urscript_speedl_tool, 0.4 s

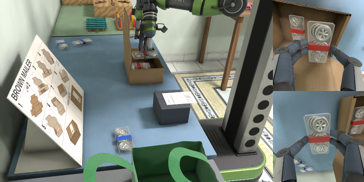R 16 495 1342, -11 99 -1, 11 0 -99, 48, tips 0 -31 145, 12 34 146, -12 33 147. L 50 489 1088, -12 99 -1, 20 1 -98, 47, tips 0 33 145, 12 -32 146, -12 -31 146. Base. Camera 1416, 1 54 84, 100 -2 0

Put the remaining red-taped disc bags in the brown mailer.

speedl(in_tool([0.000, 0.001, 0.000, 0.00, 0.01, 0.00]), a=5) # right
rq_move(188) # right
set_thumb([0.000, 0.000, 0.000]) # right
set_index([0.000, 0.000, 0.000]) # right
set_middle([0.000, 0.000, 0.000]) # right
speedl(in_tool([-0.011, -0.015, 0.006, -0.01, 0.01, 0.04]), a=5) # left
rq_move(189) # left
set_thumb([0.000, 0.000, 0.000]) # left
set_index([0.000, 0.000, 0.000]) # left
set_middle([0.000, 0.000, 0.000]) # left
set_base([0.000, 0.000, 0.000])
